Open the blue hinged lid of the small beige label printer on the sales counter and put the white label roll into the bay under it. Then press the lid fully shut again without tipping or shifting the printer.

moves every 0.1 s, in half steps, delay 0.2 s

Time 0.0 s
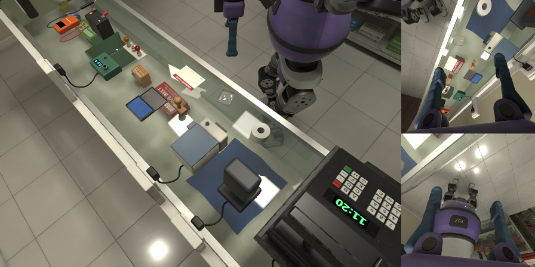C560 R502624509500600500504500600100e533580582 L512616392500600500496500400100e589577376

hold
R500504500 L500504500
R500518500e500518500 L500518500e500518500
R500534500e500536500 L500534500e500534500
R500546500e500544500 L500546500e500544500
R499552499e499546501 L500552500e500546497
R500548500e499544501 L500548500e500546497
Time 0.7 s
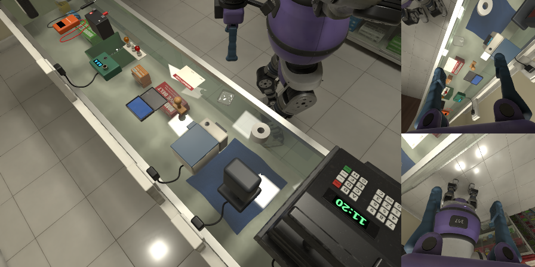C560 R502631509500600500504500600100e533587582 L512623392500600500496500400100e589583375

R500542500e500540500 L500542500e500542500
R500540500e500540500 L500540500e500540500
R500538500e500540500 L500536500e500538500
R500534500e501538499 L500534500e499536501
R500524500e503532497 L500524500e499532504
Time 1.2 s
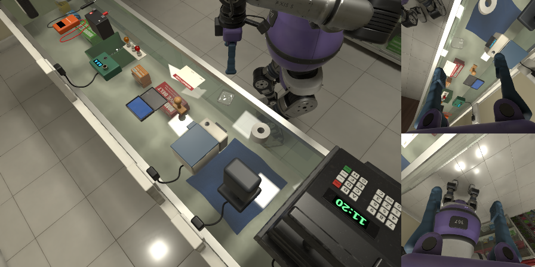C560 R502643509500600500504500600100e532599582 L512635392500600500496500400100e589595375

L500510500
hold
hold
L500502500
hold
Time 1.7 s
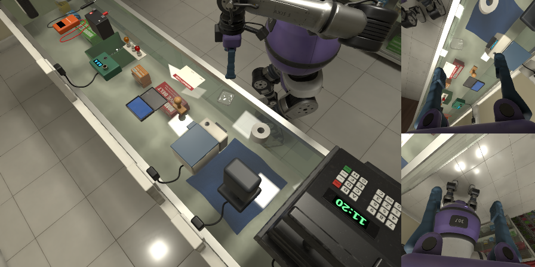C560 R502646509500600500504500600100e533603582 L512638392500600500496500400100e589599375

L497504497499502499500
L490514490490508496500
L480528481477516492500
L467546468461526488500
L455560457450536486500
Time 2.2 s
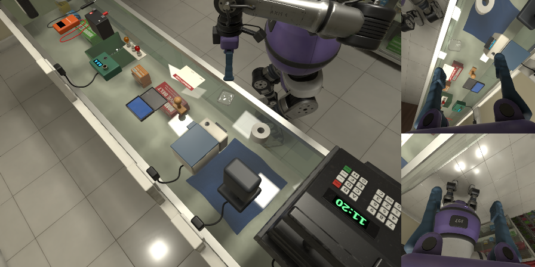C560 R502646509500600500504500600100e533603582 L510642390503600491489492401100e586597377

L445568448442542486500
L441572446438544490500
L444568452439542497500e445504520
L451556459448536503500e458518507
L462540470462528505500e470516502
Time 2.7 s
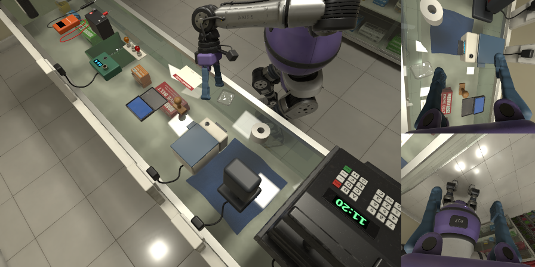C560 R502646509500600500504500600100e533603582 L495660376500580440453447430100e569594386

L477524481475518503500e483516495
L488512492e493518490
L497506497e500516489
hold
L501500499500502500500
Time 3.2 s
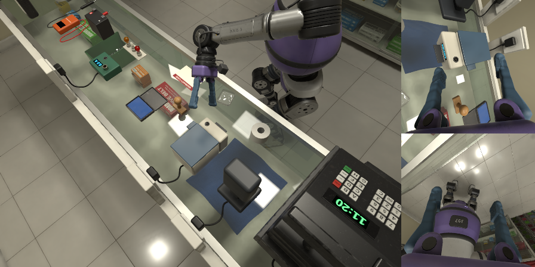C560 R502646509500600500504500600100e533603582 L489666372489566426445434449100e564599385

L500500500
hold
L499502499500500503491
L494508500500504506500
L490514502502510510480
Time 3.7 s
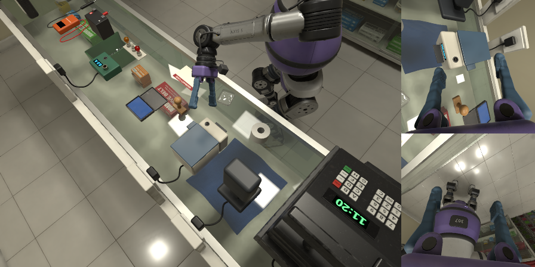C560 R502646509500600500504500600100e533603582 L489667372488566426445433450098e564599384

L486520503502514516500
L483524503503516520486
L482526502505518518500
L482526502505518518486
L480524503503518520500
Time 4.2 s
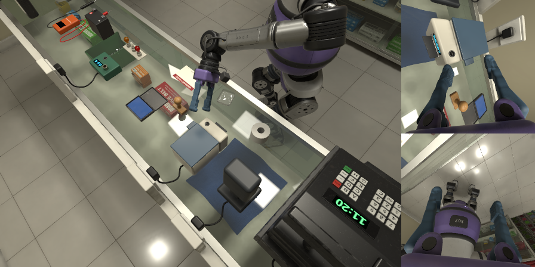C560 R502646509500600500504500600100e533603582 L485672372469565430449427455064e568603379

L480526501502516518490
L478532488502512513500
L474536475503508508493
L472532468
L477522469500502500492
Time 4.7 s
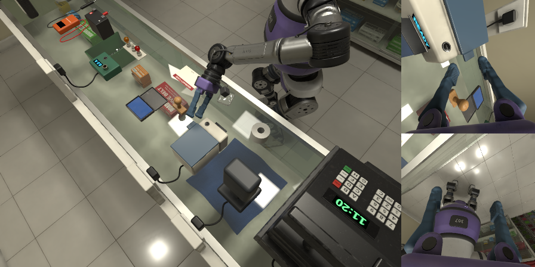C560 R502646509500600500504500600100e533603582 L478681369452561437455421459035e570611374

L487498482501500499500
L497474494504500496495
L497454497507500493500
L491444492508500491500
L481438485510500490500
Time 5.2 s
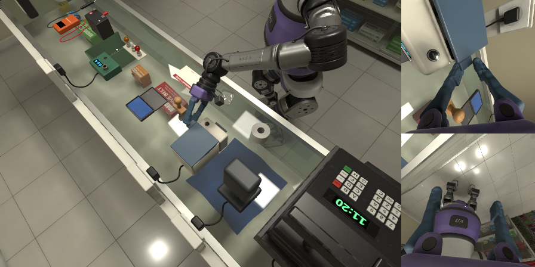C560 R502646509500600500504500600100e533603582 L476678365453564439452424457022e571610374

L474434478511500488500
L467436468510500487500
L459442461510500487500
L452454457511500488500
L448464453511500488503
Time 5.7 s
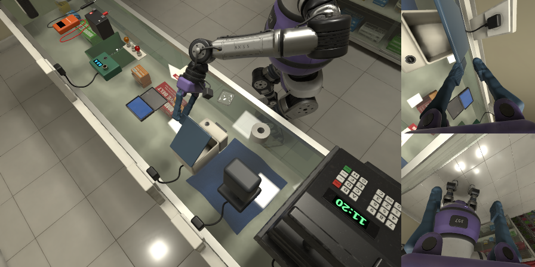C560 R502646509500600500504500600100e533603582 L468660358461575446444434449022e567605379

L445476451511500488500
L445486451510500490507
L455498457506500494500
L468504470503500497500
L485502483
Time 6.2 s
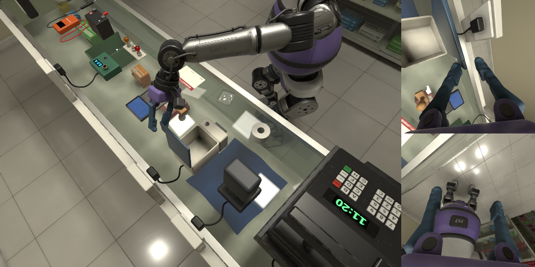C560 R502646509500600500504500600100e533603582 L453655345470584454438446443029e548610388

hold
hold
hold
L500498500500500500512
L507484510
